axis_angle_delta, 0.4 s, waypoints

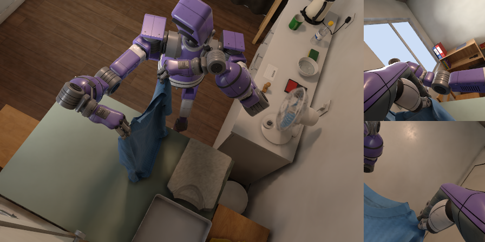R 541 -211 1441, 20 55 -81, 28 76 59, 0, tips 14 39 125, 22 48 125, 6 49 127, -12 47 122. L 292 -117 1441, 7 -43 -90, -16 89 -44, 0, tips 16 -40 125, 21 -51 126, 5 -51 126, -13 -47 122. Base. Camera 913 -141 2426, -41 11 -91, -10 98 16

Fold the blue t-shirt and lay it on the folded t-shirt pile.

right position: -0.8 -3.4 -3.0; rotation: -0.88 0.48 -0.02 1.7; thumb: 0.5 3.8 -2.0; index: -0.3 -2.0 -1.0; middle: -0.1 -1.3 -0.7; ring: 0.0 0.1 0.0
left position: -0.8 -3.5 -3.0; rotation: 0.88 0.07 -0.47 1.9; gripper: 0.0; thumb: 0.4 -3.6 -2.0; index: -0.2 2.3 -1.2; middle: -0.1 1.1 -0.6; ring: 0.0 -0.1 0.0
base: 0.0 0.0 0.0
